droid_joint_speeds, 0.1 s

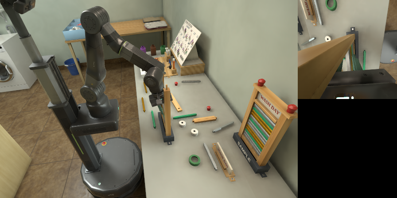R joints 24 27 95 8 46 -119, 472 -230 172, 23 0 -97, -97 0 -23, 28. Torso joints 444. Base. Camera 361 -923 814, 3 79 -62, 99 -11 -9

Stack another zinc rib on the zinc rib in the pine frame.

[-0.06, -0.28, -0.37, -0.02, 0.68, -0.12, 0.74, 0.000, 0.000, 0.000, 0.00]
